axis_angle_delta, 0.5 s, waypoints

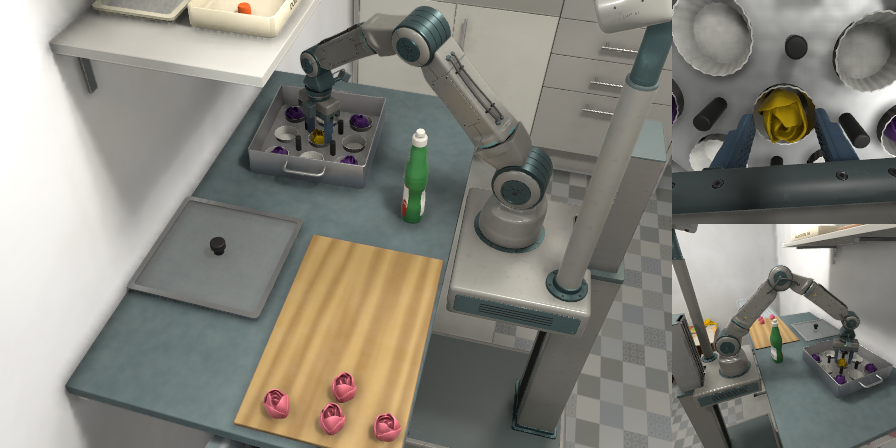R 588 -199 1020, 0 0 -100, -86 51 -1, 56. Base. Camera 157 1192 2118, 19 -68 -70, -96 -26 0

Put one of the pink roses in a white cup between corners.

position: -0.6 1.6 4.6; rotation: -0.27 -0.96 0.04 0.1
